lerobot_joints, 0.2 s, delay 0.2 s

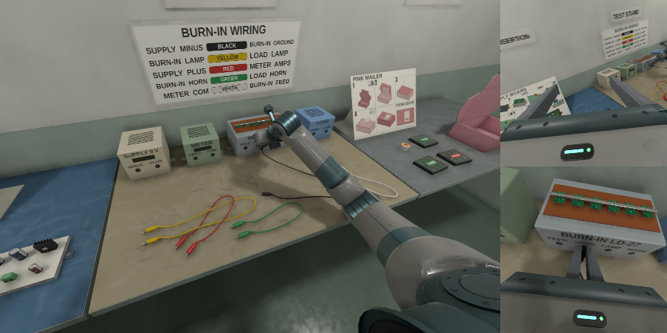R joints 42 34 -24 101 -151 86 28, 777 -340 57, 69 -2 -72, -3 -100 0, 12. L joints 6 43 65 127 -83 84 -19, 443 520 327, 91 -40 -7, -41 -90 -11, 128. Torso joints 627. Base. Head -22 40. Camera 133 -31 542, 71 -28 -65, -37 -93 0
{"right_j1.pos": 42.4, "right_j2.pos": 34.3, "right_j3.pos": -24.4, "right_j4.pos": 101.4, "right_j5.pos": -150.7, "right_j6.pos": 85.6, "right_j7.pos": 28.1, "right_grip.pos": 9, "left_j1.pos": 5.7, "left_j2.pos": 42.5, "left_j3.pos": 64.9, "left_j4.pos": 127.1, "left_j5.pos": -83.3, "left_j6.pos": 83.9, "left_j7.pos": -19.0, "left_grip.pos": 100, "t1.pos": 627.3, "forward.pos": 0.0, "left.pos": 0.0, "turn_left.pos": 0.0, "pan.pos": -21.8, "tilt.pos": 40.1}

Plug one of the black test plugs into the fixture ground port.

{"right_j1.pos": 42.2, "right_j2.pos": 34.6, "right_j3.pos": -24.3, "right_j4.pos": 102.1, "right_j5.pos": -150.4, "right_j6.pos": 85.6, "right_j7.pos": 27.9, "right_grip.pos": 22, "left_j1.pos": 5.6, "left_j2.pos": 42.5, "left_j3.pos": 65.1, "left_j4.pos": 127.1, "left_j5.pos": -83.1, "left_j6.pos": 84.0, "left_j7.pos": -19.0, "left_grip.pos": 100, "t1.pos": 627.4, "forward.pos": -0.2, "left.pos": 0.0, "turn_left.pos": 0.0, "pan.pos": -21.8, "tilt.pos": 40.1}
